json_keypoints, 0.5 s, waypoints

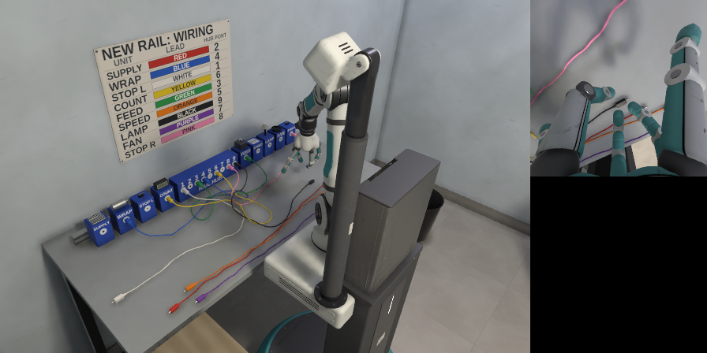R 423 -311 84, 6 -13 -99, -99 -14 -5, 30, tips 0 -23 146, 107 -34 135, 14 19 147, -14 19 147, -112 -37 129. Base. Camera -408 812 969, 57 -60 -57, -72 -69 1
{"arm": {"points": [415.3, -295.3, 203.1, 447.7, -306.9, 85.5, 398.2, -314.2, 83.2], "thumb": [0.0, -22.7, 146.4], "index": [107.0, -34.4, 134.5], "middle": [13.9, 18.8, 146.9], "ring": [-13.9, 18.6, 146.5], "little": [-112.4, -36.6, 129.3]}, "base": [0.0, 0.0, 0.000]}

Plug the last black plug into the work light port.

{"arm": {"points": [388.5, -259.5, 173.1, 413.9, -281.3, 55.1, 363.8, -275.3, 54.0], "thumb": [0.0, -23.0, 146.4], "index": [110.8, -35.8, 130.6], "middle": [15.1, 19.3, 146.7], "ring": [-13.9, 18.7, 146.5], "little": [-111.5, -36.4, 130.1]}, "base": [0.3, -0.1, 0.001]}
